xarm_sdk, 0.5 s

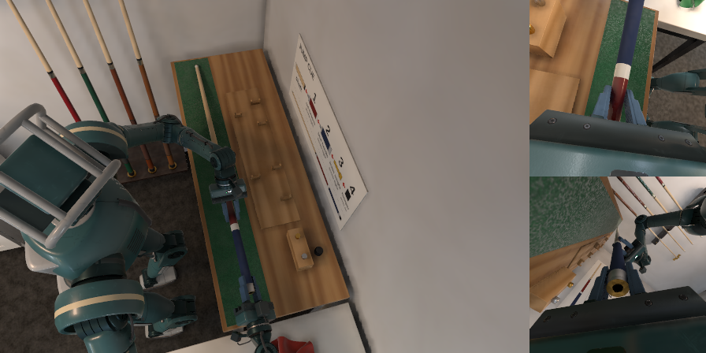R 393 -188 115, 1 99 -10, -80 7 60, 28. L 394 27 96, -1 -58 -81, -100 1 1, 24. Base. Camera 325 -412 1217, 16 44 -88, 97 -25 5
right.set_servo_cartesian([392.7, -188.0, 115.3, 99.9, 52.6, -172.4])
right.set_gripper_position(214)
left.set_servo_cartesian([393.7, 27.3, 96.2, 179.6, -35.6, -90.1])
left.set_gripper_position(188)
base.move(0.0, 0.0, 0.0)

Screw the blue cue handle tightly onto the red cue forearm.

right.set_servo_cartesian([391.3, -186.1, 115.7, 99.6, 52.1, -172.2])
right.set_gripper_position(308)
left.set_servo_cartesian([394.2, 26.5, 96.1, 180.5, -35.7, -90.2])
left.set_gripper_position(5)
base.move(-0.2, 0.2, 0.0)
